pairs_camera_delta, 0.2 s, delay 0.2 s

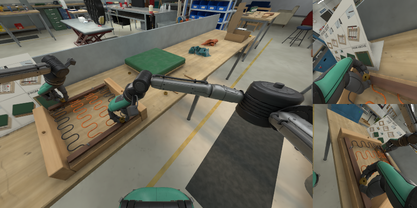R -150 67 460, -3 68 74, -100 -4 0, 17, tips 14 31 124, 24 63 125, 6 64 125, -10 40 60, -21 41 55. L -491 -25 548, -3 70 72, 100 7 -2, 17, tips 16 -32 124, 24 -63 125, 6 -64 125, -9 -40 60, -21 -39 54. Base. Head 0 38. Camera 466, 0 -68 -73

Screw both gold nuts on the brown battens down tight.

R: position x=-1 y=+1 z=+0 rotation rx=+0.1 ry=+29.6 rz=+31.6 grip=-15 thumb thumb_x=+4 thumb_y=+19 thumb_z=-7 index index_x=-2 index_y=-10 index_z=-3 middle middle_x=+0 middle_y=-10 middle_z=-4 ring ring_x=+0 ring_y=+0 ring_z=-3 little little_x=+0 little_y=+1 little_z=-3 | L: position x=+1 y=+0 z=-1 rotation rx=+0.2 ry=+30.4 rz=+31.3 grip=-15 thumb thumb_x=+1 thumb_y=-18 thumb_z=-6 index index_x=-2 index_y=+9 index_z=-3 middle middle_x=+0 middle_y=+9 middle_z=-4 ring ring_x=-1 ring_y=-1 ring_z=-3 little little_x=+0 little_y=-1 little_z=-2 | base forward=+0 left=+0 turn_left=+0.0
